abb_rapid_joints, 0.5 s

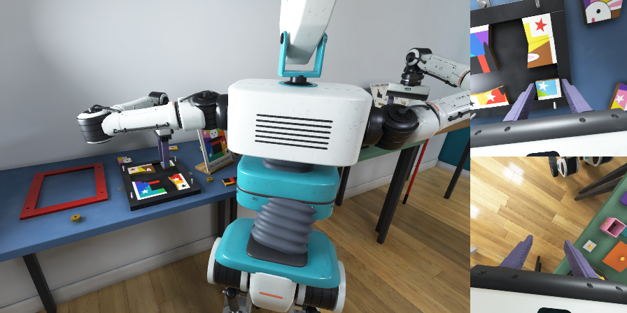R joints 124 64 -108 91 -75 103 -128, 450 -400 1029, 0 0 -100, 43 90 0, 74. L joints 108 116 -107 123 -97 93 139, 237 506 851, 0 0 -100, 75 66 0, 64. Torso joints 313. Base. Camera -632 0 1323, 89 20 -42, 24 -97 3
T_ROB_R: MoveAbsJ [123.5,64.3,-107.5,91.1,-75.3,102.6,-128.4], vmax, fine, tool0;
T_ROB_R: g_MoveTo 74.4;
T_ROB_L: MoveAbsJ [107.7,116.1,-107.4,123.0,-97.0,93.1,139.0], vmax, fine, tool0;
T_ROB_L: g_MoveTo 63.5;
Set_torso [313.5];
Set_base [0.0,0.0,0.0];

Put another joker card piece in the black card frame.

T_ROB_R: MoveAbsJ [123.5,64.2,-107.5,91.0,-75.3,102.6,-128.5], vmax, fine, tool0;
T_ROB_L: MoveAbsJ [109.0,113.5,-104.6,122.8,-94.6,96.5,140.4], vmax, fine, tool0;
T_ROB_L: g_MoveTo 69.6;
